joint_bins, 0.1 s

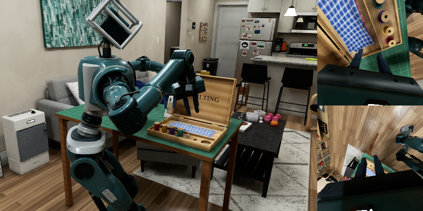R joints 121 93 -88 132 -74 97 -47, 322 -342 300, 30 14 -94, -95 5 -30, 22. L joints 91 46 -91 117 -90 93 -11, 394 172 155, -1 6 -100, -99 -13 1, 42. Torso joints 364. Base. Camera -38 -1190 594, 25 92 -29, 97 -25 3

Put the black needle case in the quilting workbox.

128 128 128 128 128 128 128 50 126 148 128 135 127 128 120 97 128 128 128 128
